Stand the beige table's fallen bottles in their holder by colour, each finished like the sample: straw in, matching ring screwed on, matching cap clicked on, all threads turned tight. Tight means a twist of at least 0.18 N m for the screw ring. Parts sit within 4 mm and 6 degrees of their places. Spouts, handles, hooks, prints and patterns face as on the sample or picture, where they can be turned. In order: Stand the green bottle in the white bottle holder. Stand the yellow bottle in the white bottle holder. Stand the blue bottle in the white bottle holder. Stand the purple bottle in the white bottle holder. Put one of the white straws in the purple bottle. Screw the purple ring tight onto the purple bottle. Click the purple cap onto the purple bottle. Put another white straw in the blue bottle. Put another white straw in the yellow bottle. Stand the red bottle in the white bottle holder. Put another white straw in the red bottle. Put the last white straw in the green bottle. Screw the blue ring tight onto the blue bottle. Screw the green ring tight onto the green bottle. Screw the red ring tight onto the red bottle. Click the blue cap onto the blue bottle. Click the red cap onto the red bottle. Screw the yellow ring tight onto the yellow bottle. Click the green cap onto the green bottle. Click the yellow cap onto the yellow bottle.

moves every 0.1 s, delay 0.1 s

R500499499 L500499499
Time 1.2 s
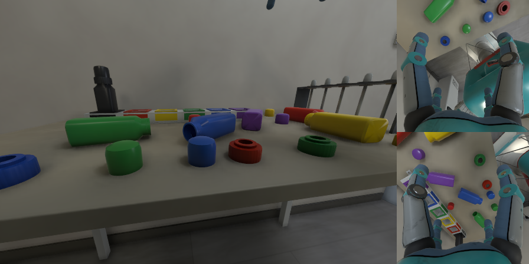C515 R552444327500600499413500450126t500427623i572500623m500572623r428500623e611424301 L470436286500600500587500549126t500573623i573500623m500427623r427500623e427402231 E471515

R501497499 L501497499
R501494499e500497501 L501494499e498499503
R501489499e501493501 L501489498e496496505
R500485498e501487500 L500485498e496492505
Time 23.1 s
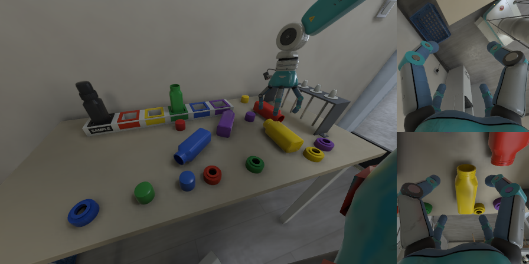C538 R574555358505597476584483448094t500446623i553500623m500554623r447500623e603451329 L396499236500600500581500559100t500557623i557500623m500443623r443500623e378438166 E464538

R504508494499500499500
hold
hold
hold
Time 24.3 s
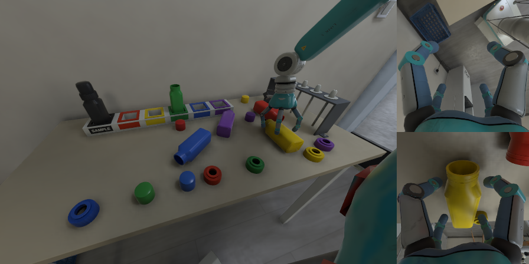C538 R577572351506596473584481450084t500451623i549500623m500549623r452500623e599460333 L396499236500600500581500559100t500557623i557500623m500443623r443500623e378438166 E464538

Rm500498500
Ri495500500m500495500r505500500
Rt500507500i485500499m500485499r515500499
Rt500506500i495500500m500495500r505500500
Rt500502500r503500500
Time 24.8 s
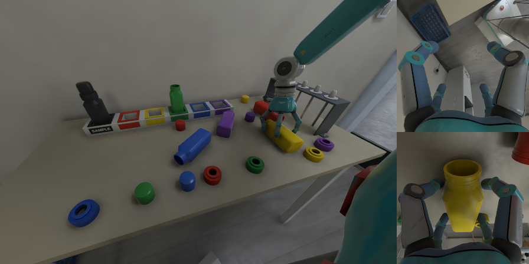C538 R577573351506596473584481450079t500453623i545500623m500545623r455500623e598460333 L396499236500600500581500559100t500557623i557500623m500443623r443500623e378438166 E464538

Rt500510499i487500498m500486498r515500498
Rt500518497i475500494m500473494r528500494
Rt500523496i469500491m500467491r534500491
hold
hold
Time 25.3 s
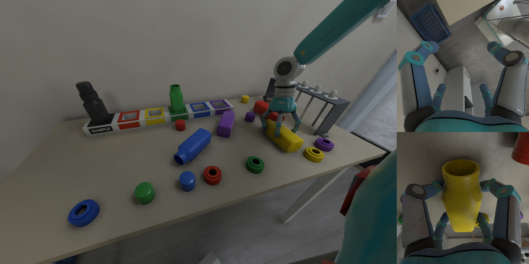C538 R577573351506596473584481450075t500455623i541500623m500543623r456500623e598460333 L396499236500600500581500558100t500557623i557500623m500443623r443500623e378438166 E464538

R500490504t500522495i472500492
R497479509
R488468514503500501500
R478461516507499501500
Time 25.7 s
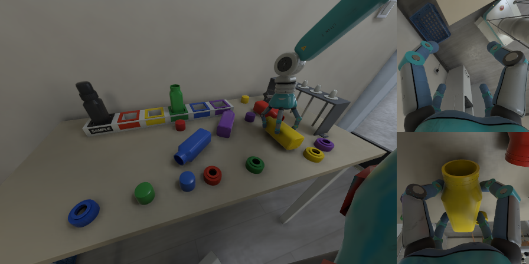C538 R576567353506596474584481450075t500455623i541500623m500543623r456500623e600456332 L396499236500600500581500559100t500557623i557500623m500443623r443500623e378438166 E464538

R465462515514499503500
R452467513519500504500
R443471511516500504500
R439474510509499502500e470489512
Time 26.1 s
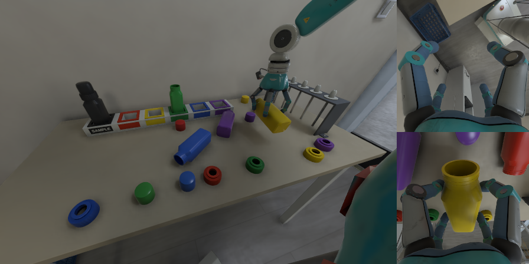C538 R562554360502600492585494448075t500455623i541500623m500543623r456500623e600449330 L396499236500600500581500559100t500557623i557500623m500443623r443500623e378438166 E464538

R438476510504499501500
R437476510502500501500m499469491
R437477509507500502500m499469491
R438477508514499504500m498469491
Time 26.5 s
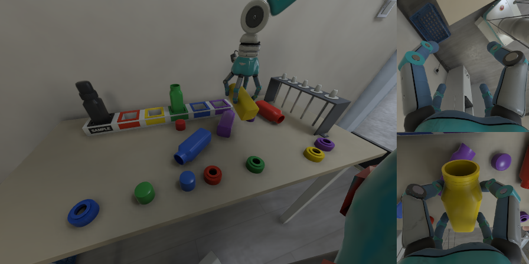C538 R535543364500600501586501449075t500455623i541500623m500543623r456500623e586445336 L396499236500600500581500558100t500557623i557500623m500443623r443500623e378438166 E464538

R438476507519499506500m498469491
R438476507523499507500m498469491e459487502
R438476508525499507500m498469491e455488500
R437476507525499507500m498469491e452492498
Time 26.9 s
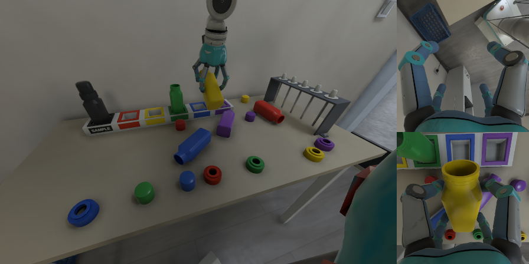C538 R507534368492596527586520453075t500455623i541500623m500543623r456500623e569440338 L396499236499600500581501559100t500557623i557500623m500443623r443500623e378438166 E464538

R437477507524500508500m498469491
R437478508525500508500m498469491
R437481508525500507500m498469491
R438487508525499507500m498469491
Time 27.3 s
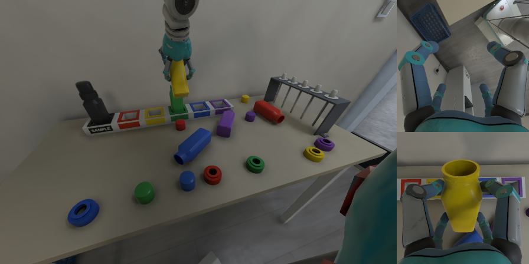C538 R479525373483579559583544465075t500455623i541500623m500543623r456500623e548439336 L396499236500600500581501559100t500557623i557500623m500443623r443500623e378438166 E464538

R445504507525499507500m498469491
R456523506525500507500m497469491e448545484
R475539503525500507500m497469491
R492545500524499506500m497469491
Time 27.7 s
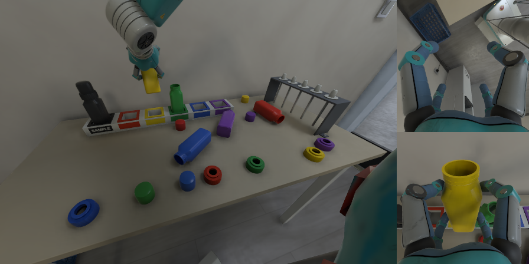C538 R453528377475546585577563489074t500455623i541500623m500543623r456500623e521459329 L396499236500600500581500559100t500557623i557500623m500443623r443500623e378438166 E464538

R502538499515499504500m497469491
R502524499507500502500m497469491
R501510500m497469491
Rm497469491
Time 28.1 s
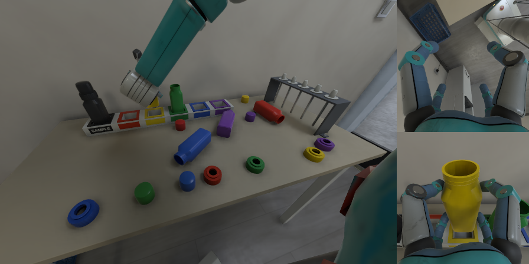C538 R452542376473527592573568501074t500455623i541500623m500543623r456500623e516474325 L396499236500600500581500558100t500557623i557500623m500443623r443500623e378438166 E464538

Rm497469491
Rm497469491
Rm497469491
R501498499m496469491
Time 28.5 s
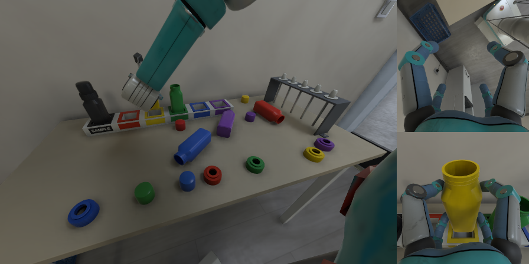C538 R453543377473527592573568501074t500455623i541500623m500543623r456500623e517474325 L396499236500600500581500559100t500557623i557500623m500443623r443500623e378438166 E464538

Rm496469491
Rm496469491
R501500499m496469491
R501506498500500501500m496469491
R501514498501499502500m496469491
R502520498501499502500m496469491
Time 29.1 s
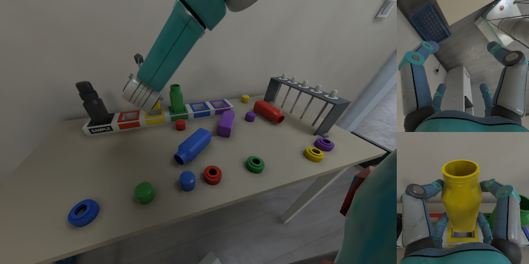C538 R453544376473527592573568501074t500455623i541500623m500543623r456500623e517475325 L396499236500600500581500559100t500557623i557500623m500443623r443500623e378438166 E464538

R502523498m496469491r532500490
R501522499m496469491
R500519500m496469491
R500516499m496469491
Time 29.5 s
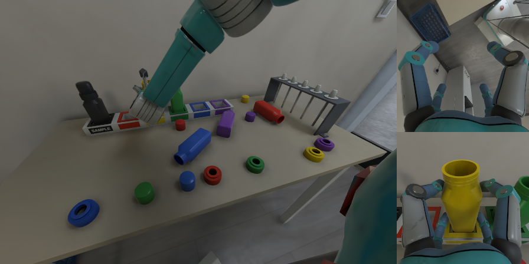C538 R453554376472526592572570502075t500455623i541500623m500543623r456500623e516484322 L396499236500600500581500558100t500557623i557500623m500443623r443500623e378438166 E464538

R500512499m496469491
R501506499m496469491
Rm496469491
Rm495469491
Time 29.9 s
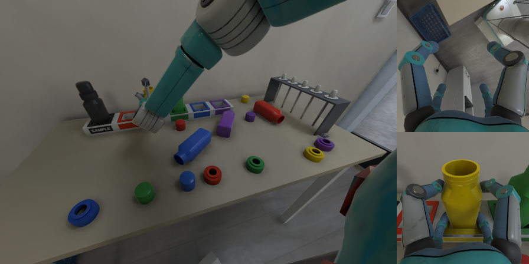C538 R453559376472526592572570502074t500455623i541500623m500543623r457500623e516490320 L396499236500600500581500559100t500557623i557500623m500443623r443500623e378438166 E464538

Rm495469491r531500491
Rt500517497i479500495m497476494r524500494
Rt500506499i493500499m499492499r509500499
Rt500499500i501500500m500501500r499500500
Rt500498500i502500500m500502500r498500500
Rt500497500i503500500m500503500r497500500
Rt500496500i504500500m500504500r497500500
Ri507500500m500505500r496500500
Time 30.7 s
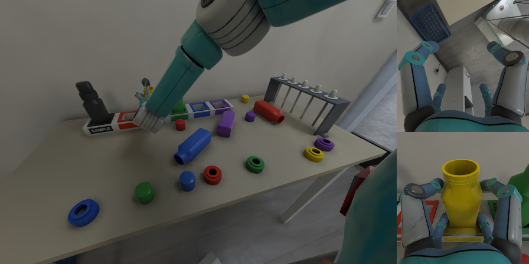C538 R453560376472526592572570502081t500451623i545500623m500546623r453500623e516490320 L396499236500600500581500559100t500557623i557500623m500443623r443500623e378438166 E464538

hold
R500498499499500500500t500498500i505500500m500504500r496500500
R502493494496500499500i504500500m500503500
R504486488492501498500
